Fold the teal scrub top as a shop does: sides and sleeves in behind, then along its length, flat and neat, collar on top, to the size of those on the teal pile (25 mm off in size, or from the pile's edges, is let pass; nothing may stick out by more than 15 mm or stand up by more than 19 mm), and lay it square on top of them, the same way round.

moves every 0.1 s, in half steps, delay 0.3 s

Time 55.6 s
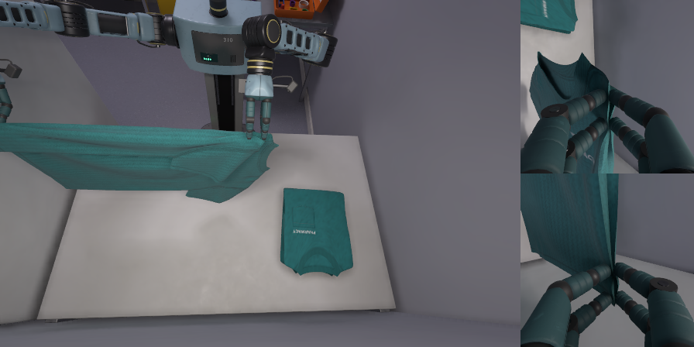C564 R356630334503570428503428430001t518497630i519514633m481516632r481498629e363635436 L508630340502570428502428431000t519508632i519491632m481493632r481509633e556632424

R502526530507500501500 L502532530509500500500
R502522539509500500500 L501528537509500500500e516502506
R502518548512498501500 L502524548512500501500
R500516555513500501500 L500522555513500501500
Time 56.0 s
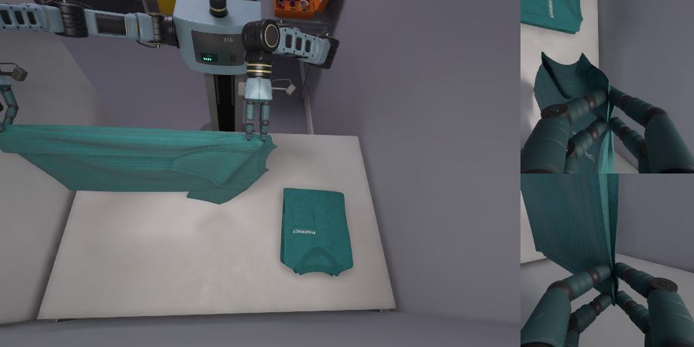C564 R356635337502572430502430428001t518497630i519514633m481515632r481498630e359638439 L508636343503572430502430428000t519508632i519491632m481493632r481509633e559634424

R501516561515500500500 L502522563515500500500
R501518565517500499500 L503522565516500502500
R501520565518500501500 L502526563518500501500
R501524561518500501500 L501528561518500501500
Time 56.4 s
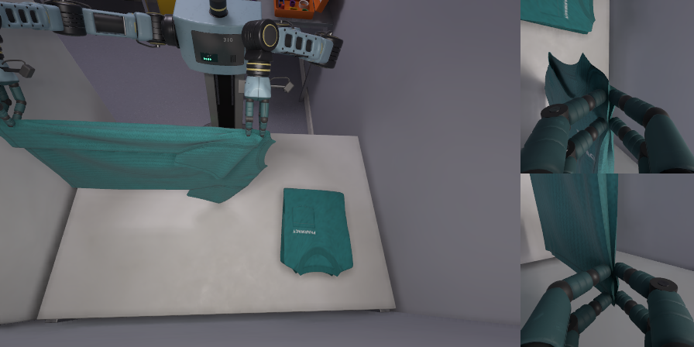C564 R355639345502576435503435424001t518497630i519514633m481515632r481498630e356640444 L508640350502576435503435424000t519508632i519491632m481493632r481509632e562634426

R499530557518500501500 L499534557518500501500
R500536555518500501500 L500540555518500501500
R501538552520500500500 L501544552520500500500
R501540550520498500500 L502546549520500500500
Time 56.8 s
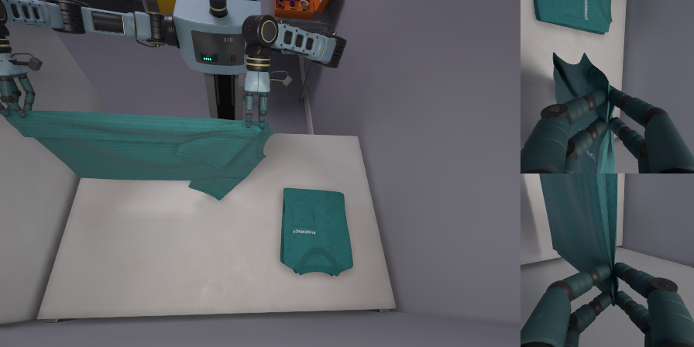C564 R355643354502582442503442418001t518497630i519514633m481515632r481498630e353643448 L508645360502582443503443418000t519508632i519491632m481493632r481509632e565635427

R500540548518500501500 L503546547518500501500
R501540546518500501500 L503544545518500501500
R502538543515500500500 L502542543516500502500
R503538540515500500500 L500540539515500500500
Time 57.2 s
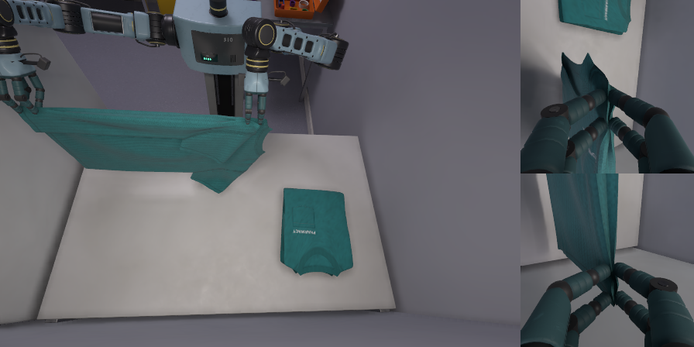C564 R355650362502587451503451413001t518497630i519514633m481515631r481498630e350646452 L507652368502587451503451413000t519507632i519491632m481493632r481509632e568637428

R501536537513500501500 L501538537513500501500
R499534533513500501500 L502536534513500501500
R500530530512500501500 L502532530512500501500
R502526525511500500500 L502526525509500500500
